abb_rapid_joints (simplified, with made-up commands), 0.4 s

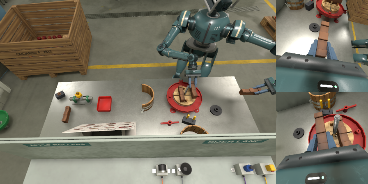R joints 67 17 -64 97 -147 73 46, 589 26 164, 71 32 -63, 41 -91 0, 30. L joints 65 81 -63 73 139 -78 101, 480 440 182, 34 -75 -57, -91 -41 0, 30. Torso joints 339. Base. Camera 1348 -44 1116, -49 -26 -84, -40 91 -5
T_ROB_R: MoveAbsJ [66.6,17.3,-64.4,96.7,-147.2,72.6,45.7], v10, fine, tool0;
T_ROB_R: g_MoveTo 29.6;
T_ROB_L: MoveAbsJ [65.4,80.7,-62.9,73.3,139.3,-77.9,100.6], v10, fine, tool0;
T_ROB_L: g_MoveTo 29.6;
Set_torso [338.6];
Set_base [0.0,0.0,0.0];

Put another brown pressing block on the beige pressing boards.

T_ROB_R: MoveAbsJ [65.7,17.4,-64.8,96.6,-148.2,71.7,46.0], v30, fine, tool0;
T_ROB_R: g_MoveTo 0.3;
T_ROB_L: MoveAbsJ [65.4,80.7,-62.8,73.3,139.4,-77.9,100.6], v10, fine, tool0;
T_ROB_L: g_MoveTo 0.0;
Set_base [0.0,-0.1,0.0];
